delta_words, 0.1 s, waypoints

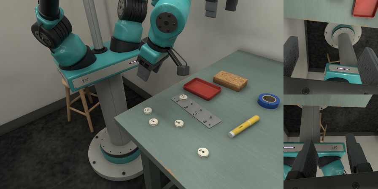R -8 302 542, -34 91 26, -60 0 -80, 46. L 262 197 742, 0 100 0, -83 0 -55, 94. Camera 1258, -5 58 81, 100 9 0

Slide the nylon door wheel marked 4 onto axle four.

R left 10 down 27 tipleft 1 L right 0
